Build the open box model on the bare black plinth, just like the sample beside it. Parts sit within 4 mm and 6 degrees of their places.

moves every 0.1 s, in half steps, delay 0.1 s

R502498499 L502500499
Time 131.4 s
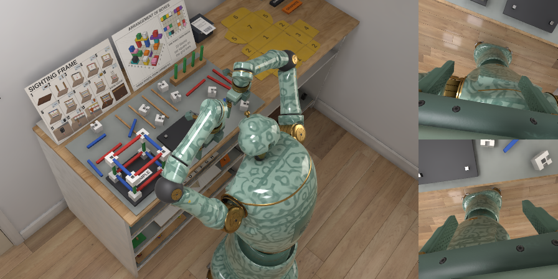C556 R561847519501600500560500580110e612818562 L530827456500600500560500580110e497806401

R502496499 L502496499
R502488499e503490498 L503488498e506488494
R503478498e506478494 L505478497e511476491
R504468495501500502500e509468492 L504468495501500502500e513466487
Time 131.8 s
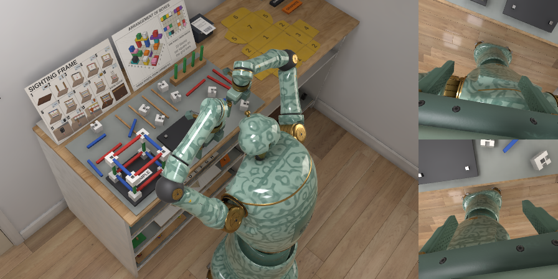C556 R561844519501600500560500580110e613815562 L530824456500600500560500580110e499803400

R502460496e510460489 L502460496e516458488
R503454498e512454486 L502454499e521452488
R502448499e513450483 L503448501e525450487
R502448499e511452484 L502448499e523450488
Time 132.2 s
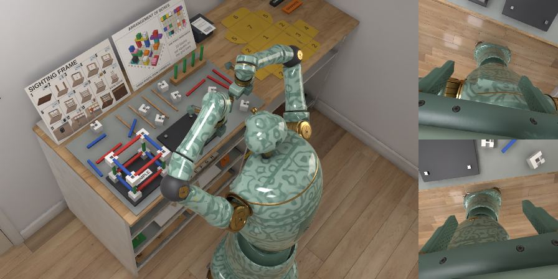C556 R561834519500600500560500580110e616805558 L531814456500600500560500580110e504793398

R502456499e511456487 L502456499e517456490
R500460500e511458487 L502460499e515458491
R500464500e510460489 L500462500e514462492
R502462499e509460488 L500460500e514460492
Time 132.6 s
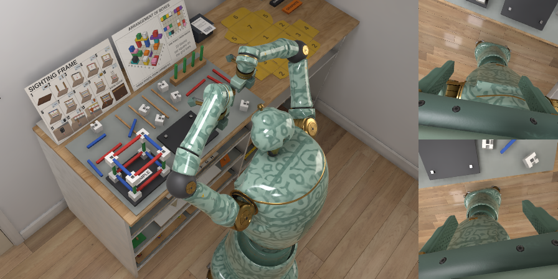C556 R562825519500600500560500580110e618795555 L531805456500600501560500580110e507783396

R502460499e507460489 L502462499e512460493
R500458500e509456488 L502458499e514458492
R500462500e507458489 L500460500e512458493
R500460500e507458489 L500460500e512458493
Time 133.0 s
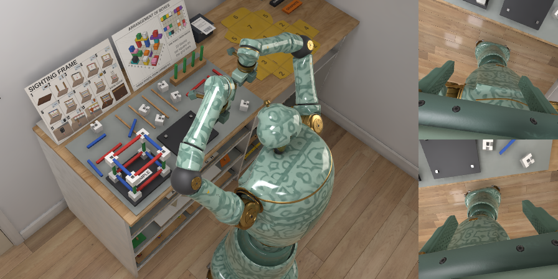C556 R562816519500600500560500580110e620786553 L531796455500600500560500580110e510774394

R500460500e507458489 L500460500e512458493
R502460499e507458489 L502460499e512458493
R502458499e507456489 L502458499e513458494
R500458500e507456489 L500458500e513458494
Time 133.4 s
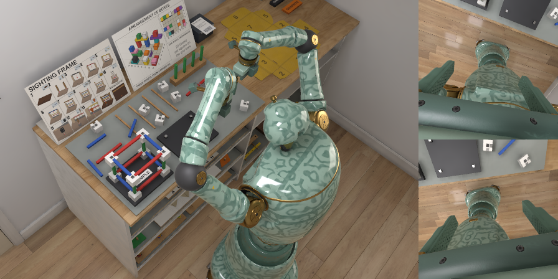C556 R562807519500600500560500580110e621776550 L531787456500600500560500580110e514764393

R500460500e505458490 L500462500e511460496
R500462500e505460490 L500462500e510460494
R500464500e505460492 L500462500e509460495
R500462500e504458491 L500460500e510458497
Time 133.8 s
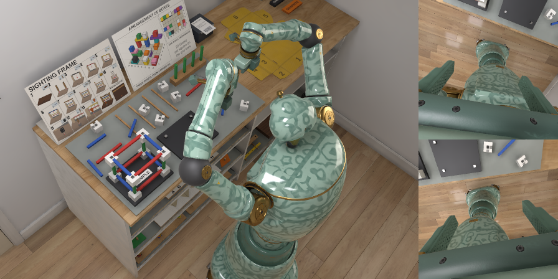C556 R561798519500600500560500580110e623767548 L531778456500600500560500580110e516755392

R498458501e505456490 L498460501e510458497
R500458500e503456489 L498458501e510458497
R500464500e504458491 L498462501e510458497
R500472500e502464496 L500472500e502464496
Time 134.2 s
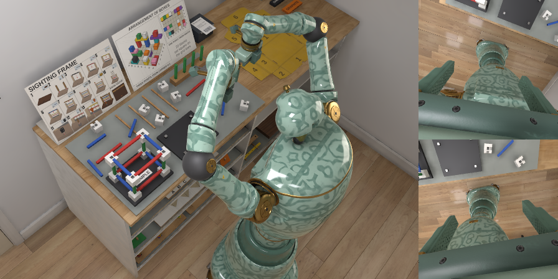C556 R561790519500600500560500580110e624757546 L530770456500600500560500580110e518746391

R500480500500500500500e501474497 L500480500e499474498
R498490501e501486497 L498488501e502486499
L498496501499500498500e502496499
hold
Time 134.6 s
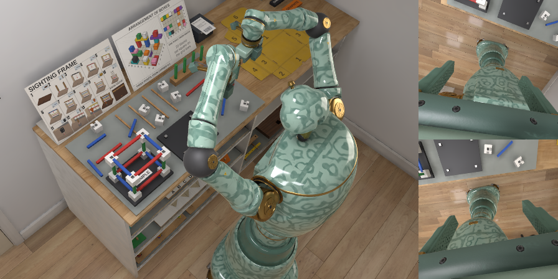C556 R561787519501600500560500580110e624754546 L530767456500600500560500580110e518742391

hold
hold
L502498499
B502503501
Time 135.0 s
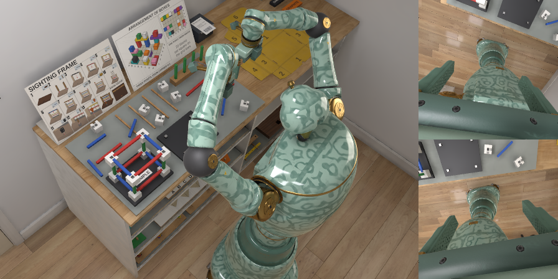C556 R561787519500600500560500580110e624754546 L530767456500600500560500580110e518742391

B504508502
B507513503
B510518504
B513524505
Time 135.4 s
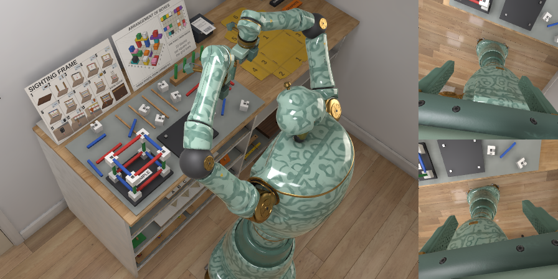C556 R555787516500600500559500581110e617754543 L524767453500600500560500580110e513742388

B516528507
B518532508
B520537509
B522541509
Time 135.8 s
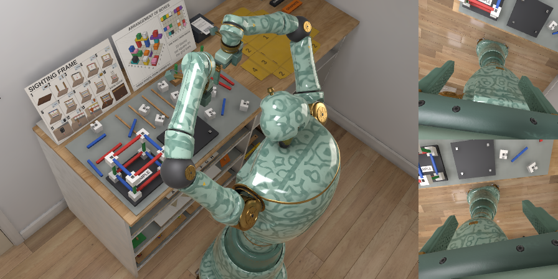C556 R538787508500600500557500582110e600754537 L509767444500600500558500582110e499742379

B524544510
B526546511
B527548512
B527550512
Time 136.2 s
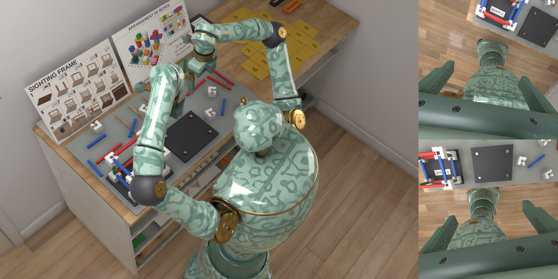C556 R514787496500600500554500584110e575754527 L487767431500600500555500584110e480742365

B527551512
B528551512
B528551512
B528550511
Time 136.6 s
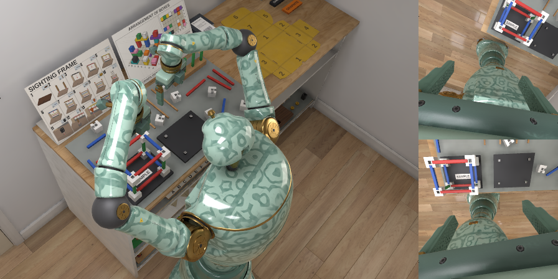C556 R488787481500600500551500586110e548754514 L463767415500600500552500586110e459742349

B527548511
B525547511
B524545511
B523541510
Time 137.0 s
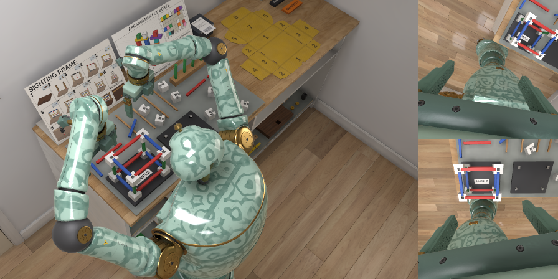C556 R464787467500600500548500588110e523754502 L442767400501600500549500587110e440742334

B521537509
B519534508
B516529506
B513524505
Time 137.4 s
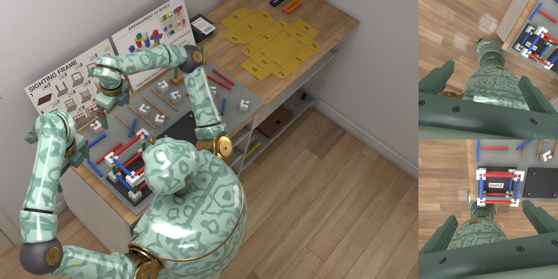C556 R447787456501600500546499589110e506754492 L427767389501600500547500588110e426742323

B511519505
B508515504
B505509502
B502504501
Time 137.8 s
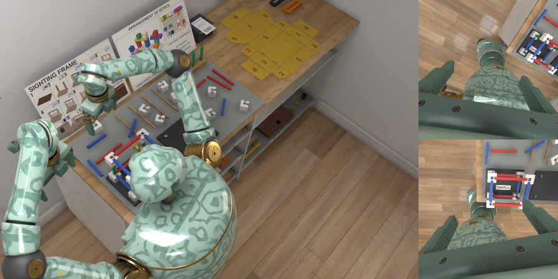C556 R440787451501600500545499589110e498754488 L420767383501600500546500589110e420742318

hold
hold
hold
hold
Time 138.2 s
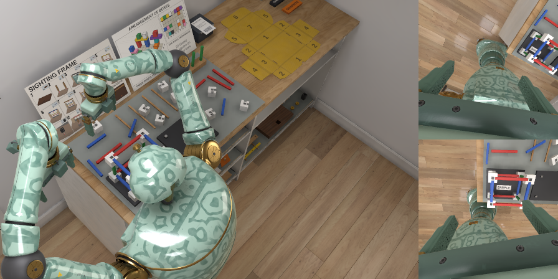C556 R440787451500600500545500589110e498754488 L421767383500600500546500589110e420742317

hold
hold
R501502497497502499500
R500504493493504500500
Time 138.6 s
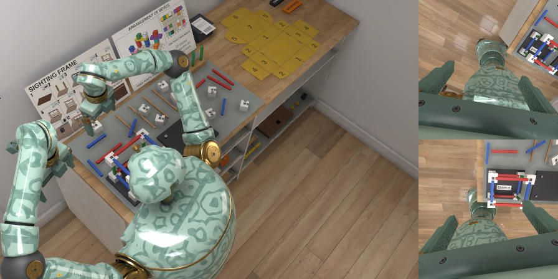C556 R440787450501600499545500589110e498754488 L421767383500600500546500589110e420742317

R499508491487506498500e502508508
R498510489483508499500e503510510
R498510485479512496500e500514512
R498512480474514495500e499518514
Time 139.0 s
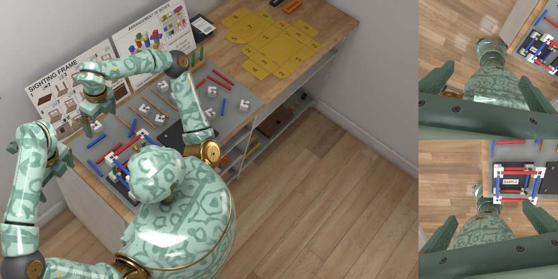C556 R440789448502599487552510585110e498756490 L420767383500600500546500589110e420742317

R495512477471518494500e501522518
R493510474465522493500e501526521
R493506469459526490500e502530522
R492502467455530487500e505532523
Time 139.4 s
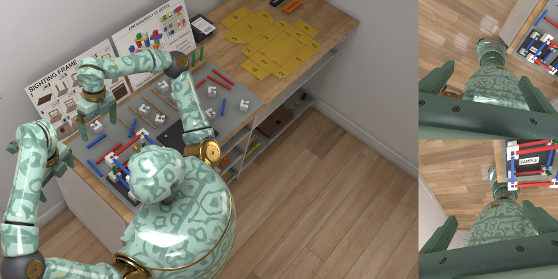C556 R438792442504592461566527570110e498762495 L420767383500600500546500589110e420742317

R488494468452534482500e505536523
R483486468447538478500e506540525
R478476471442542474500e510538524
R473468479436546468500e513542525
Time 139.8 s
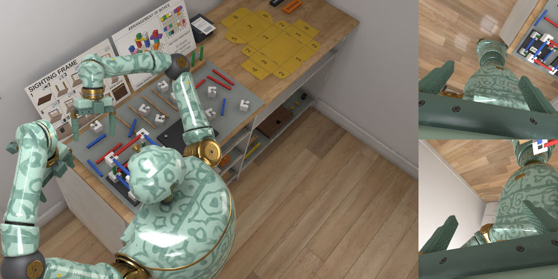C556 R434789435501569428587535534110e499770500 L420767383500600500546500589110e420742317

R464460491431550460500e515546526
R455452506427554453500
R444448524425554445500
R437450547419554439500
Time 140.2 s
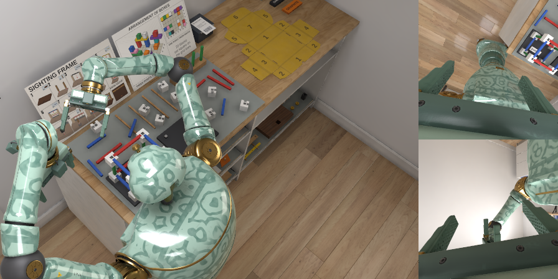C556 R424779436483525405599504483110e502780505 L420767383500600500546500589110e420742317

R429458573413554433500
R426472598410552428500
R423490624404550422500e534542517
R425514643399548421500
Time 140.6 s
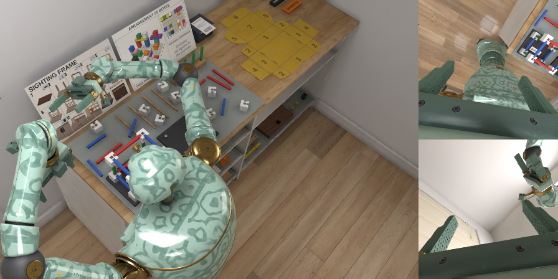C556 R408773457446482418569434470110e509791509 L420767383500600500546500589110e420742317

R434544661394546421500
R447578675389544420500
R465610678383544421500
R487638669382544424500
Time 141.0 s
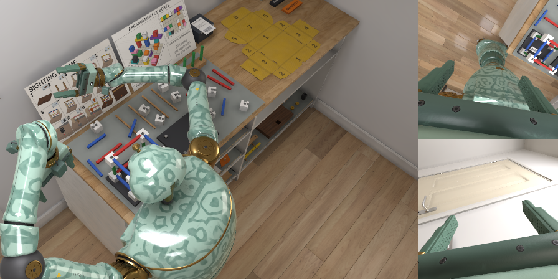C556 R395789494410476464513405530110e517800511 L420767383501600500546500589110e420742317

R512664659379544428500
R533674644387548433500
R543660626414550435500
R543624607448546440500e512506500
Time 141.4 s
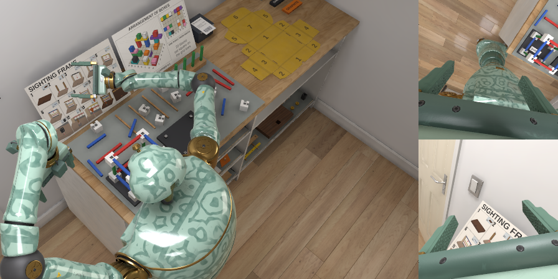C556 R401826525401516505497456590110e525804511 L421767383500600500546500589110e420742317

R548600590465542442500
R557588575471538445500
R566576563472534449500
R574570549472532449500
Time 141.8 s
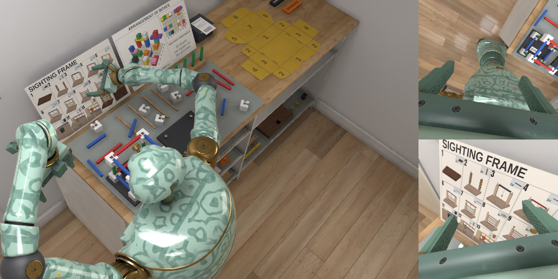C556 R413846542421557522511479597110e525804511 L420767383500600500546500589110e420742317

R577560535474530453500
R578548525475528454500
R579538515475524459500
R577530507477520462500
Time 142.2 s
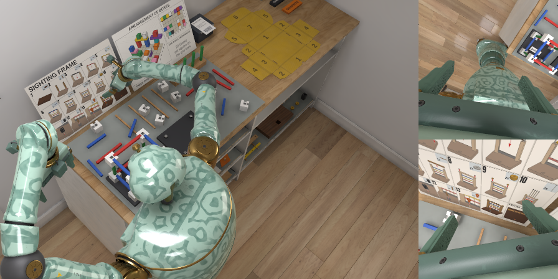C556 R431858548450584521527493596110e525802511 L420767383500600500546500589110e420742317

R575522504480518463500
R568516501482516466500
R562508498484514470500
R558504495485512472500
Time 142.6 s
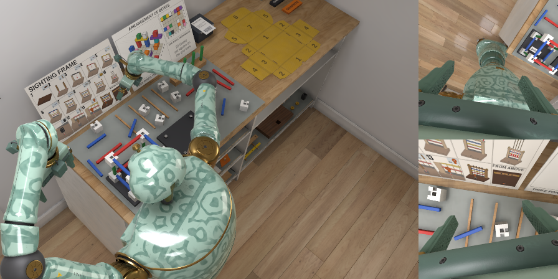C556 R446862549475596512538498592110e525801511 L420767383500600500546500589110e420742317

R552502494485508474500
R544498495488506479500
R536494494491506482500
R532494495492504484500
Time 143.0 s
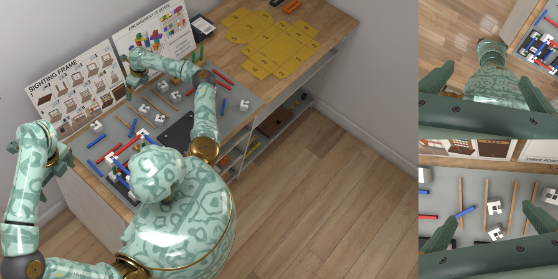C556 R456862547492600504544500590110e524800511 L420767383500600500546500589110e420742317

R527496495493504488500
R520496498495502491500
R513496499499502494500
R506498499
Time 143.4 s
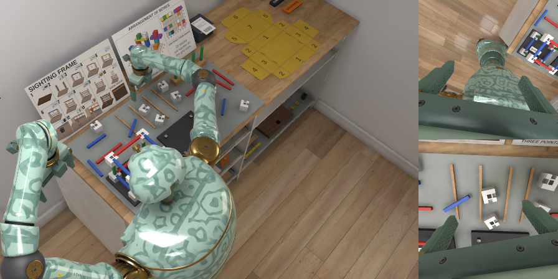C556 R461862547499600500546500589110e524799511 L420767383500600500546500589110e420742317

R503498498499500498500
hold
R500500500
hold
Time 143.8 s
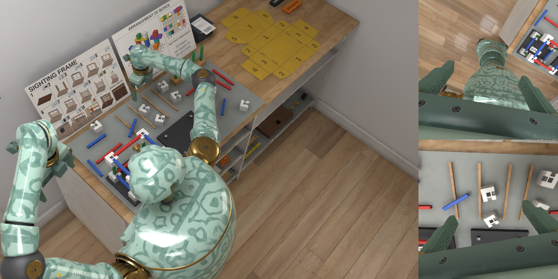C556 R461862547500600500546500589110e524799511 L420767383500600500546500589110e420742317

R500502500500500500485
R502510499
R503524498500500500463
R503550498
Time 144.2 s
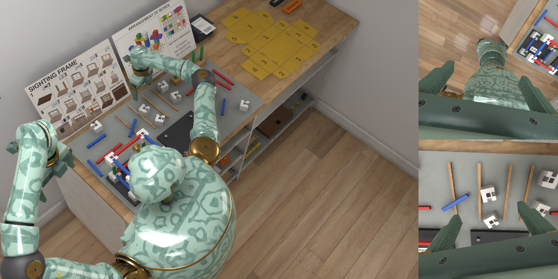C556 R462865547500600500546500589066e524800511 L420767383500600500546500589110e420742317

R502572496
R502580496
R503578498
R503560498
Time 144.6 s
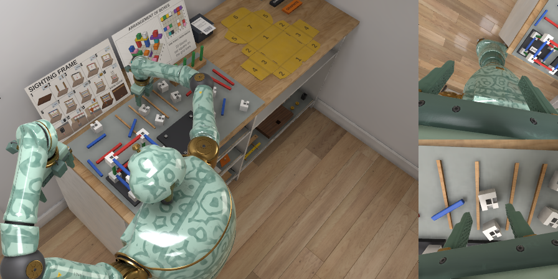C556 R462882546500600500546500589058e522806511 L420767383500600500546500589110e420742317

R502542499
R502520499
hold
hold
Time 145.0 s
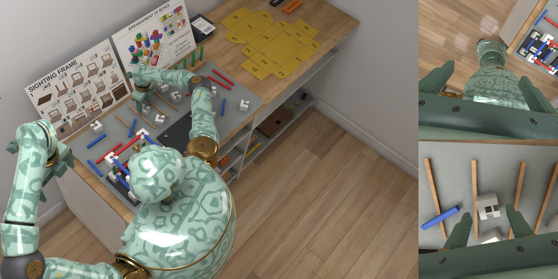C556 R462887546500600500546500589058e521808511 L420767383500600500546500589110e420742317

hold
hold
R500502500
R500516500
R500532500499502498500
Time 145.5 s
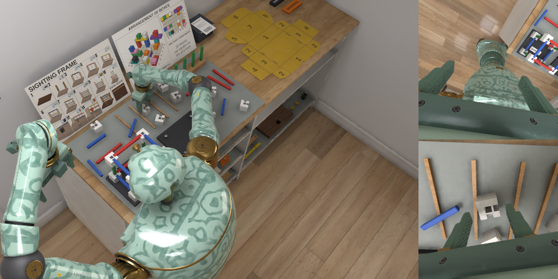C556 R462889546500600500546500589058e520809511 L420767383500600500546500589110e420742317

R500536500
R499536498500500500500
R502526499
R502514499
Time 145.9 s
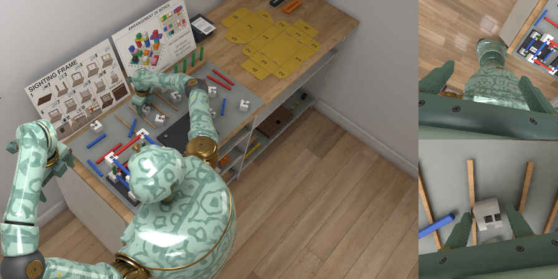C556 R462896546501600499546500589058e518812511 L420767383500600500546500589110e420742317

hold
R500500500
R500500500500500500460
R500500500500500500460
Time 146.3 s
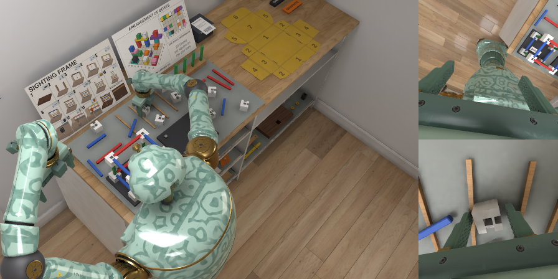C556 R462897546501600499546500589038e517813511 L420767383500600500546500589110e420742317

R500498500500500500463
hold
R501494497
R502476496500502500500
R506454491500504500500
